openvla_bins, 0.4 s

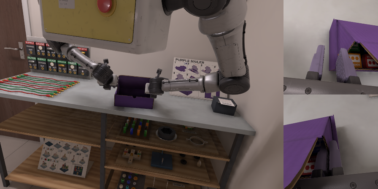R 62 -19 973, -6 12 99, 99 10 5, 2. L -171 -58 934, 5 21 98, 100 7 -6, 24. Base. Camera 415, 10 -93 -34

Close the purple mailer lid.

128 128 128 128 128 128 8 107 111 143 92 170 144 174 128 128 128
